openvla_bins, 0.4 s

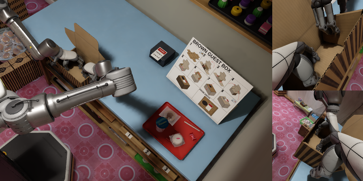R -266 -68 1580, -8 50 86, -73 -62 29, 49, tips 12 12 134, 25 76 135, 6 78 135, -11 76 132. L -377 -137 1664, -5 54 84, -94 27 -23, 54, tips 13 -16 135, 25 -86 135, 7 -86 136, -11 -86 131. Base. Camera 2213, 8 -50 -86

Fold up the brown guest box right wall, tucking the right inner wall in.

129 127 125 128 128 128 75 129 133 128 128 123 128 128 123 128 127 128 128 128 128 128 128 128 128 134 128 128 128 128 128 128 128 128 128 128 128 128 128 128 128
